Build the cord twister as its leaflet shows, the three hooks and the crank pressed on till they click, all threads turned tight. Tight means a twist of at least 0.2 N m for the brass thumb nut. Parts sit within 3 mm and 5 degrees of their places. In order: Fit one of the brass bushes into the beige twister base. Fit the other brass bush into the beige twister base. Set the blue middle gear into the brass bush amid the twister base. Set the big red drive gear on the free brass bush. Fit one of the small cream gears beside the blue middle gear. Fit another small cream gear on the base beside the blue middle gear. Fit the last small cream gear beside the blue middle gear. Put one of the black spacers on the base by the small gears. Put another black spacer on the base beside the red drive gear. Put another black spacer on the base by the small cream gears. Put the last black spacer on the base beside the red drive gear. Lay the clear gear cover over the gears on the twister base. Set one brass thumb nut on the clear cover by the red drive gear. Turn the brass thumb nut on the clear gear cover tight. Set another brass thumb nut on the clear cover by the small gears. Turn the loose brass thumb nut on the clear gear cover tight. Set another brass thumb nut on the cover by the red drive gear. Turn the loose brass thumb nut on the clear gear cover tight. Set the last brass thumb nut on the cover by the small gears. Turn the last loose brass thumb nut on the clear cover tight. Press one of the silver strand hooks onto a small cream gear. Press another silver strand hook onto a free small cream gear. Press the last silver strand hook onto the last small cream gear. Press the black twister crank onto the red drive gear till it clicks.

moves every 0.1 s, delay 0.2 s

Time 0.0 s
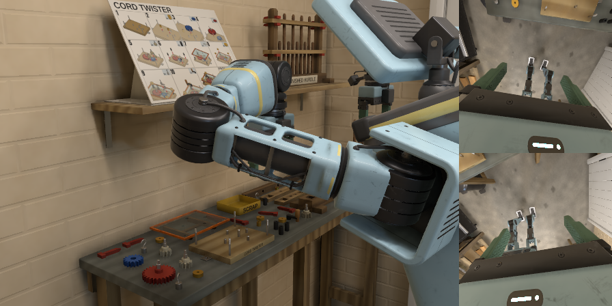C512 R600556570501600500570499571110e677496575 L523567514500600500571500571110e488531449

hold
B501499500
B505495502
B511489503
B516484505
B521480506
B525476508
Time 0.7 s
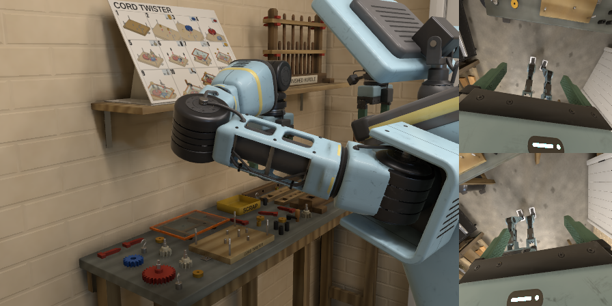C512 R600556572501600501570499571110e677496579 L523567516500600500570500571110e488531452

B529472509
B532469509
B534467510
B536465511
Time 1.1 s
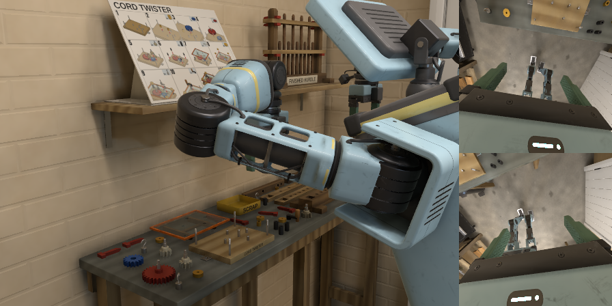C512 R597556587501600500568499573110e674496595 L522567529500600500569500573110e488531463

B536465511
B536465511
B536465511
B534466510
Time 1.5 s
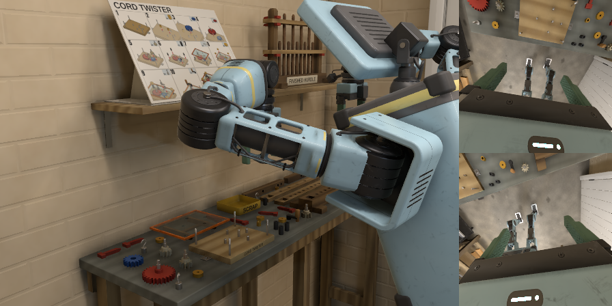C512 R593556609501600500566499575110e669496618 L519567548500600500566500575110e487531481

B532469509
B529472509
B526475508
B522479506
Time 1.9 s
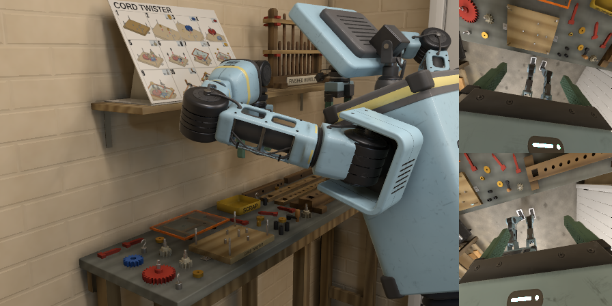C512 R588556629501600500564499577110e664496641 L516567567500600500564500577110e486531498

B517484505
B512488504
B506493502
hold
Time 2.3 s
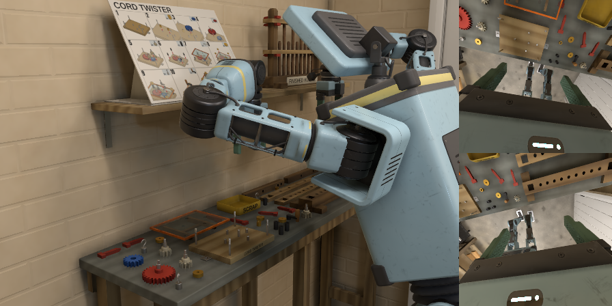C512 R584557643501600500562499578110e660496656 L514567579500600500562500578110e485531509

hold
hold
hold
hold
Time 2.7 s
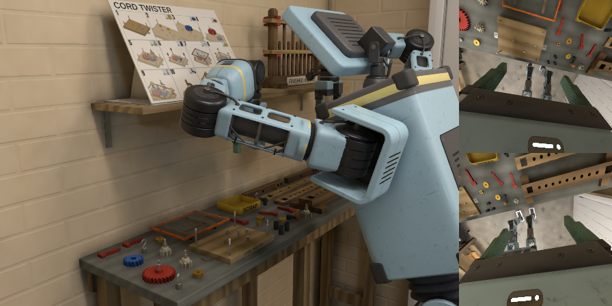C512 R584556644501600500562499579110e659496658 L514567580500600500562500578110e485531511

hold
hold
hold
hold
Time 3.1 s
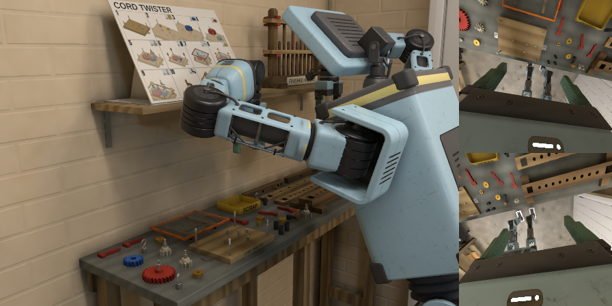C512 R584556644501600500562499579110e659496658 L514567580500600500562500578110e485531511

hold
R500500501
R501500502500501500500
R503499505500502501500
R504499509501503501500
R506499512501503501500e510501498
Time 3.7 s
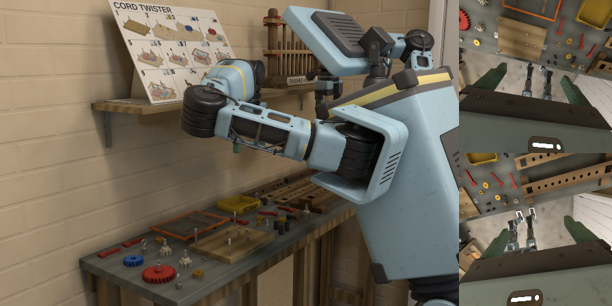C512 R584556645501600500563499578110e660496658 L513567580500600500562500578110e485531511

R507499514501504502500e513501497
R509498516501506503500e515503497
R511499519501507502500e517505498
R513499521501507502500e518507499
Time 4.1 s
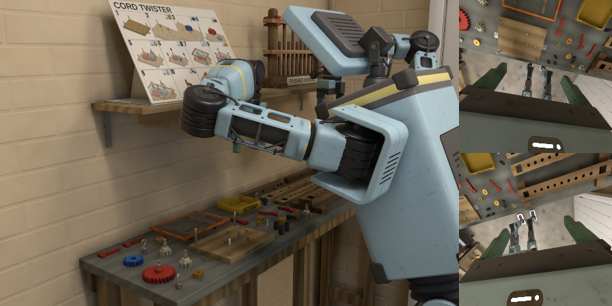C512 R587556650498600502567500574110e664497658 L513567580500600500562500578110e485531511

R515500523501507503500e521509498
R517501524500508504500e523511498
R518503524500508504500e523513499
R519504524500508503500e523514499
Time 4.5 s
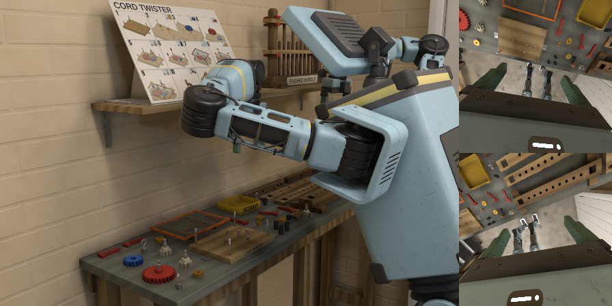C512 R593556660494600503575503566110e672500657 L513567580500600500562500578110e485531511

R521507525499508503500e522516499
R521509524499508504500e523519499
R520512522498508504500e522521500
R520515520498507503500e519524501
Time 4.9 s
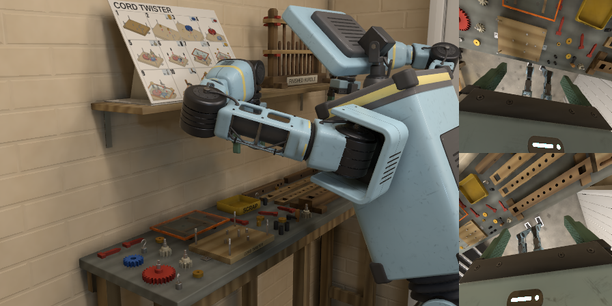C512 R601558671488599503582508556110e683507657 L513567580500600500562500578110e485531511

R518518519497506503500e518526502
R516521517496506503500e516527503
R513523515496505503500e513528504
R510526512496504503500e510530505
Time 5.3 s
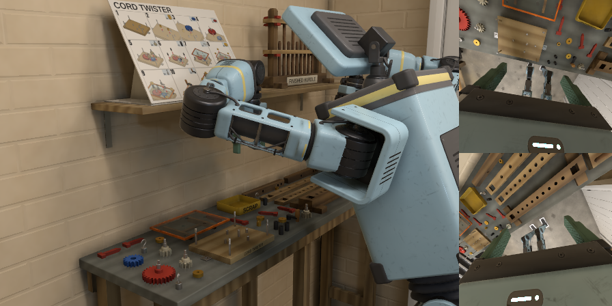C512 R609565680482598500587516547110e692518658 L513567580500600500562500578110e485532511

R506528509496502502500e507530506
R502529507496501502500e502530508
R498530505496500501500e498530510
R494530502496498501500e496529510
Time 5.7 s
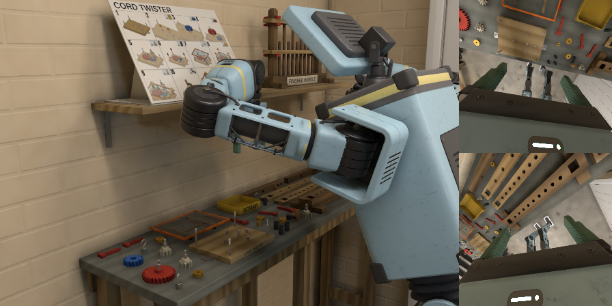C512 R613576685478597494588523541110e696531660 L514567580500600500562500578110e485531511

R490530500497497501500e493529511
R487528498497496500500e490526512
R484526497498495499500e486522513
R483526495499494499500e484520513
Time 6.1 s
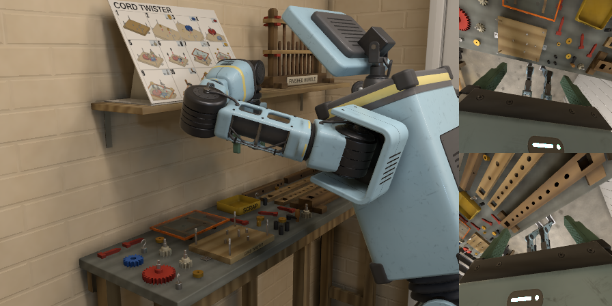C512 R610589686476596488586527542110e695545664 L514567580500600500562500578110e485531511

R481523494499493498500
R481520494500492498500e480517513
R481519494501492498500e480506512
R481516494502492497500e480504511
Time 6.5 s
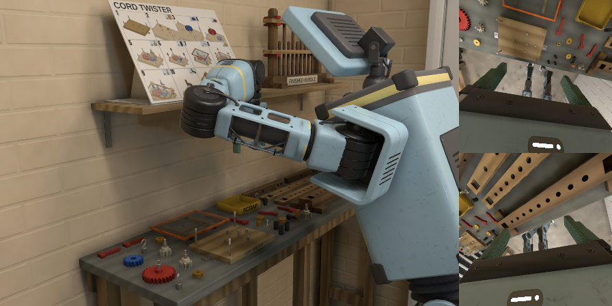C512 R602600683480597483582526550110e688555670 L514567580500600500562500578110e485532511

R481516493503492496500e476504512
R482513494503492497500e478503510
R484510496504493497500e479500509
R486509496504493496500e480499508
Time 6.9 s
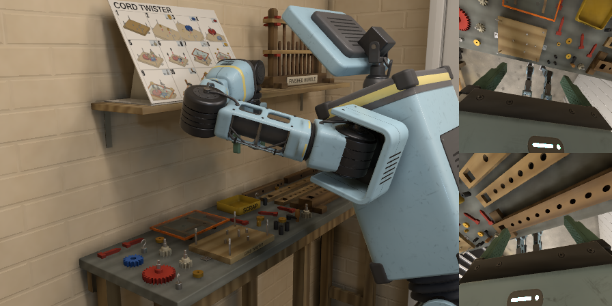C512 R594608681486598484577520561110e678557675 L513567580500600500562500578110e485531511

R487507497505493497500e480497507
R489506498505494497500e482495506
R491505499504494497500e484496505
R492503500504495497500e486496504
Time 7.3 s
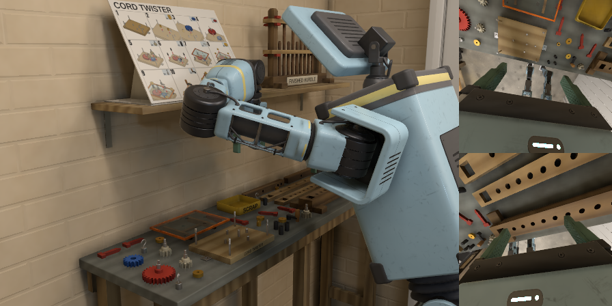C512 R588611679493599490570512570110e669557679 L513567580500600500562500578110e485531511

R493502501504495497500e488495503
R494503501504496497500e489495503
R495502501504497498500e491496502
R497501501503498498500e493496502
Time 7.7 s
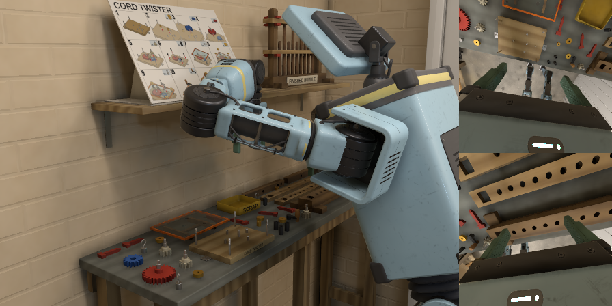C512 R585613679498600495565505576110e663555680 L514567580500600500562500578110e485531511

R497499501502498499500
hold
R499499500501499500500
hold
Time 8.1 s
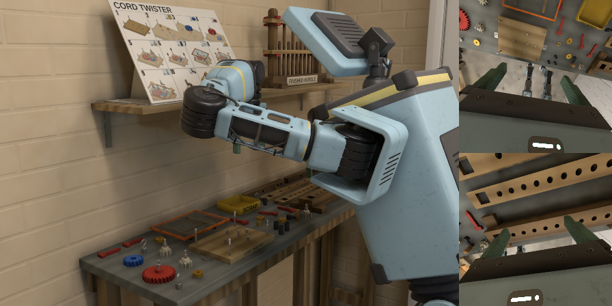C512 R583613679501600499562500578110e659553681 L513567580500600500562500578110e485532511

R500501500
hold
hold
L502510506500500500460
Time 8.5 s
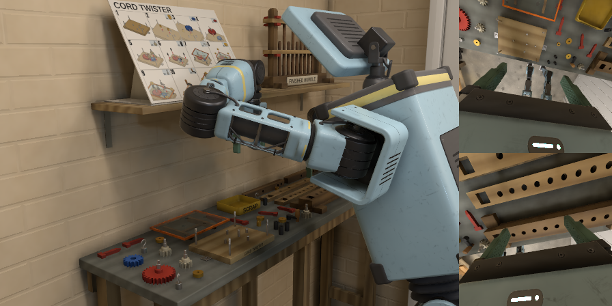C512 R583613679501600500562500578110e659553681 L513567580500600500562500578110e485532511

L504523513500501500460
L505536521500502500460
L507544527500503500460
L508549529500504500460e503520526
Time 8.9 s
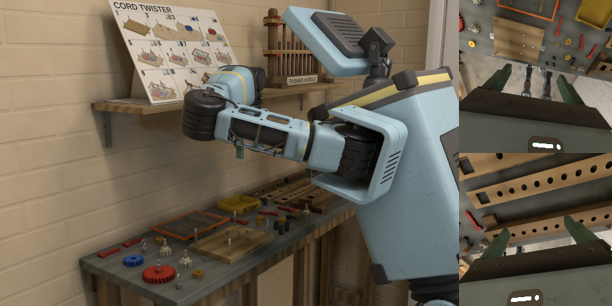C512 R583613679501600500562500578110e659553681 L515574584500600500563500578085e485534514

L509550529500504500462
L509550529500504500500
L508550528500504500500
L507550527501504500500
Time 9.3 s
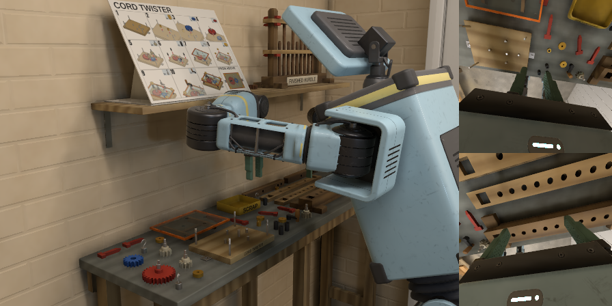C512 R583613680501600500562500578110e659553681 L518596597500600499567501574027e486543526

L506549523501504500500
L504540515e507520513
L502529508501501500500e505512508
L501515503
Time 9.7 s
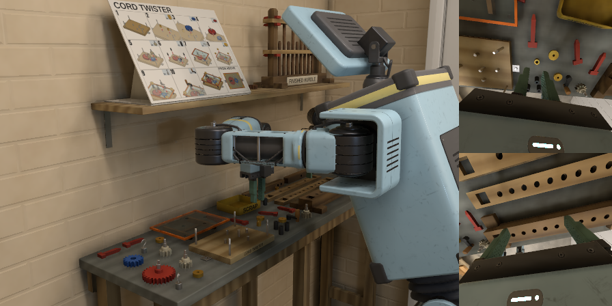C512 R583613680501600500562500578110e659553681 L521617607500600499571501570025e490556537

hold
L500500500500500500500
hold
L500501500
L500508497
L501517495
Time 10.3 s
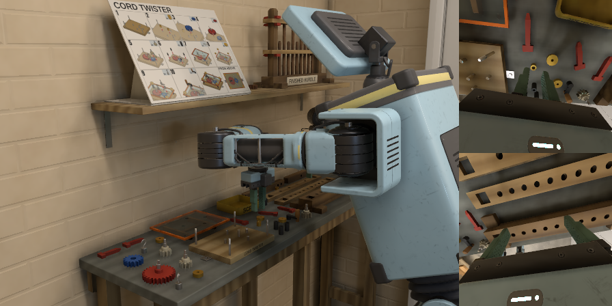C512 R583613680501600500562500578110e659553681 L521623609500600499572500570025e492559539

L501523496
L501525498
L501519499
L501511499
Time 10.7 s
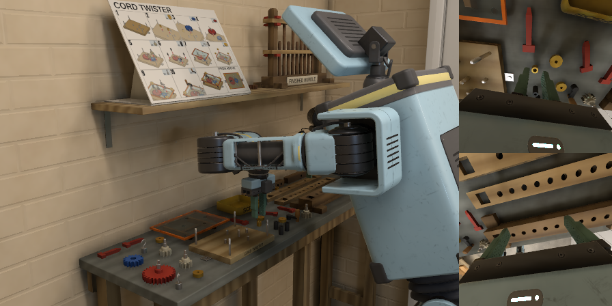C512 R583613679501600500562500578110e659553681 L521629607500600499572500570025e492563538

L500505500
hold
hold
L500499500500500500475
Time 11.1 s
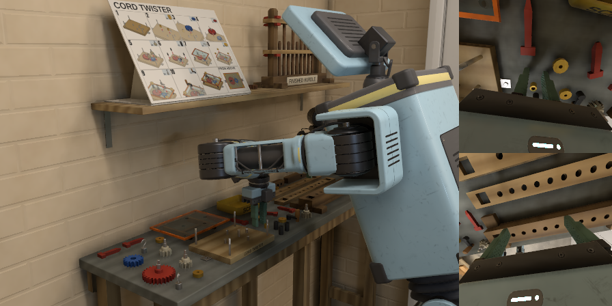C512 R583613680501600500562500578110e659553681 L522635607500600499572500570025e492566538

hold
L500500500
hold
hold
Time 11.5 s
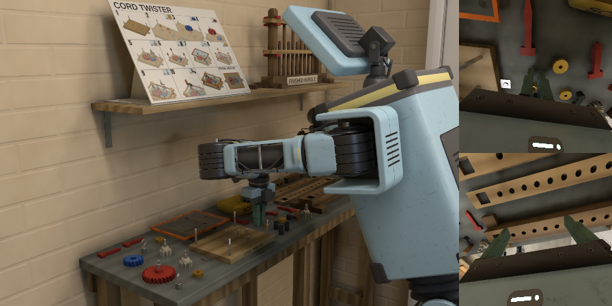C512 R583613680501600500562500578110e659553681 L522635607500600499572500570002e492566538

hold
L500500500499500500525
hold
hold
